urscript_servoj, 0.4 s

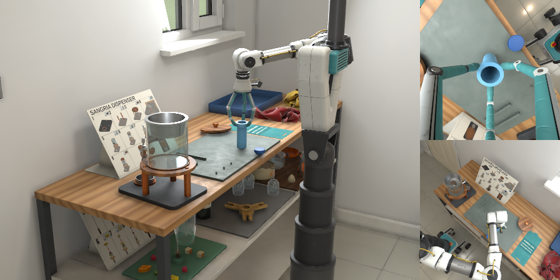R joints 78 74 -90 115 81 -81 -64, 483 -410 136, 0 0 -100, -28 96 0, 49, tips 0 -30 198, 27 16 199, -27 17 199. Torso joints 452. Base. Camera -501 1692 846, 45 -83 -32, -88 -48 -1
servoj([1.3534, 1.2970, -1.5648, 2.0144, 1.4204, -1.4101, -1.1251])
rq_move(183)
set_thumb([0.000, -0.030, 0.198])
set_index([0.027, 0.016, 0.199])
set_middle([-0.027, 0.017, 0.199])
set_torso([0.452])
set_base([0.000, 0.000, 0.0000])

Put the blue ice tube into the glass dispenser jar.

servoj([1.4677, 1.2176, -1.5366, 2.1063, 1.4993, -1.5343, -0.9656])
rq_move(205)
set_thumb([0.000, -0.011, 0.194])
set_index([0.002, 0.001, 0.190])
set_middle([-0.001, 0.000, 0.190])
set_torso([0.454])
